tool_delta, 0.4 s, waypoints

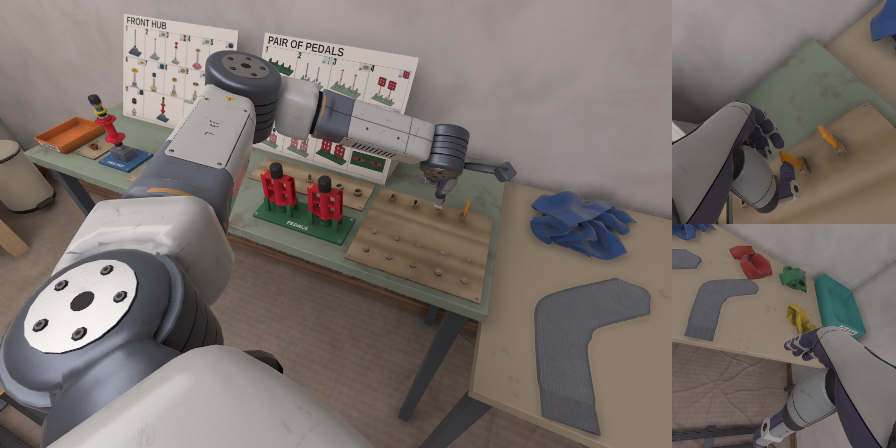R 574 280 -151, 0 100 0, 74 0 68, 96, tips 15 -12 123, 21 106 124, 4 106 125, -13 107 122, -28 104 102. L 236 491 557, 2 100 5, -40 6 -91, 10, tips 18 -29 106, 18 -65 107, 6 -43 74, -10 -40 66, -21 -40 59. Base. Head 47 46. Camera 534, 0 72 70, 100 0 0

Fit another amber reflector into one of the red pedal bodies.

Rt500500500 L500500500500500500494t500498500i501507500m500500500r500500500l500500500 B500500500
